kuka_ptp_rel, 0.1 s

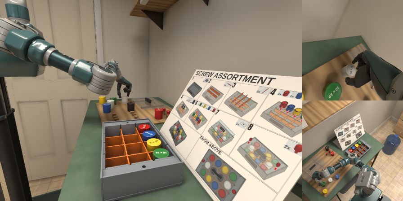R joints 62 21 -74 103 36 -78 53, 535 83 945, 0 -2 -100, 92 40 -1, 34, tips 15 13 124, 15 81 125, 6 43 74, -10 40 66, -21 39 59. Torso joints 740. Base. Camera 284 -881 1162, 42 88 -25, 91 -42 3

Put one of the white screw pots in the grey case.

PTP_REL {A1 -0.04, A2 -0.03, A3 -0.04, A4 -0.05, A5 -0.06, A6 0.05, A7 0.01}
GRIP(34.0)
